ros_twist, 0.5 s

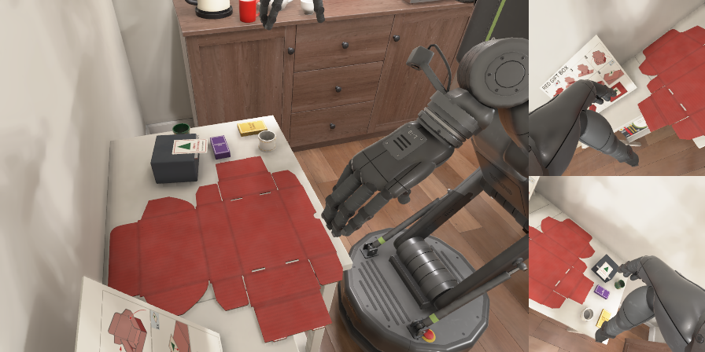R 459 -200 1174, 0 -1 -100, 100 0 0, 96, tips 15 -12 123, 21 106 124, 4 106 125, -13 107 122, -28 104 102. L 508 237 1070, 0 -1 -100, -100 0 0, 96, tips 15 12 123, 21 -106 124, 4 -106 125, -13 -107 122, -28 -104 102. Base. Camera 748 520 1444, -22 -70 -68, -96 29 0

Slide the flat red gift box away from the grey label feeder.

right_twist: {linear: {x: 0.000, y: -0.014, z: -0.003}, angular: {x: 0.01, y: 0.00, z: 0.00}}
right_gripper: {position: 0.096}
right_thumb: {thumb_x: 0.000, thumb_y: 0.000, thumb_z: 0.000}
right_index: {index_x: 0.000, index_y: 0.000, index_z: 0.000}
right_middle: {middle_x: 0.000, middle_y: 0.000, middle_z: 0.000}
right_ring: {ring_x: 0.000, ring_y: 0.000, ring_z: 0.000}
right_little: {little_x: 0.000, little_y: 0.000, little_z: 0.000}
left_twist: {linear: {x: 0.000, y: -0.013, z: 0.003}, angular: {x: 0.01, y: 0.00, z: 0.00}}
left_gripper: {position: 0.096}
left_thumb: {thumb_x: 0.000, thumb_y: 0.000, thumb_z: 0.000}
left_index: {index_x: 0.000, index_y: 0.000, index_z: 0.000}
left_middle: {middle_x: 0.000, middle_y: 0.000, middle_z: 0.000}
left_ring: {ring_x: 0.000, ring_y: 0.000, ring_z: 0.000}
left_little: {little_x: 0.000, little_y: 0.000, little_z: 0.000}
cmd_vel: {linear: {x: 0.002, y: 0.037}, angular: {z: -0.046}}
